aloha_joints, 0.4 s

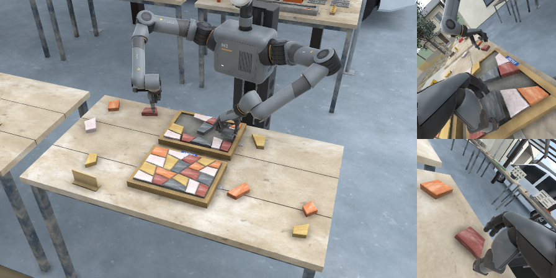R joints 93 79 -112 102 -78 97 -1, 407 -324 32, 1 2 -100, -81 -59 -1, 66, tips 17 6 124, 27 88 125, 6 88 125, -13 40 66. L joints 98 84 -119 119 -48 29 120, 425 116 52, -1 1 -100, -21 98 1, 56, tips 16 -10 124, 27 -83 125, 6 -83 125, -14 -43 57. Torso joints 609. Base. Camera 1748 786 1190, -67 -39 -63, -50 86 0
[1.704, 1.467, -2.074, 2.084, -0.831, 0.513, 2.096, 0.59, 0.016, -0.010, 0.124, 0.027, -0.083, 0.125, 0.006, -0.083, 0.125, -0.014, -0.043, 0.057, 1.625, 1.377, -1.952, 1.785, -1.365, 1.688, -0.026, 0.68, 0.017, 0.006, 0.124, 0.027, 0.088, 0.125, 0.006, 0.088, 0.125, -0.013, 0.040, 0.066, 0.609, 0.000, 0.000, 0.000]

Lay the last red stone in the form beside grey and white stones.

[1.712, 1.459, -2.082, 2.089, -0.846, 0.496, 2.127, 0.44, 0.018, -0.026, 0.123, 0.026, -0.075, 0.124, 0.006, -0.076, 0.123, -0.013, -0.043, 0.057, 1.590, 1.413, -1.964, 1.735, -1.366, 1.672, -0.036, 0.69, 0.017, 0.005, 0.124, 0.027, 0.088, 0.125, 0.006, 0.088, 0.125, -0.013, 0.041, 0.066, 0.609, 0.000, 0.000, 0.000]
